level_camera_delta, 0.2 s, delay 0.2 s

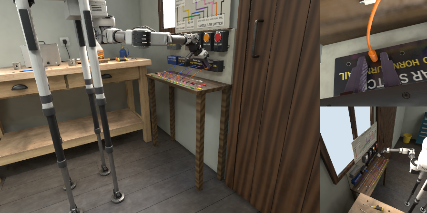R 307 190 1315, 56 78 30, -47 0 89, 24. Base. Camera 1061, -2 33 94, 100 5 0

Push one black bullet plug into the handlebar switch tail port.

R469486483500524500503
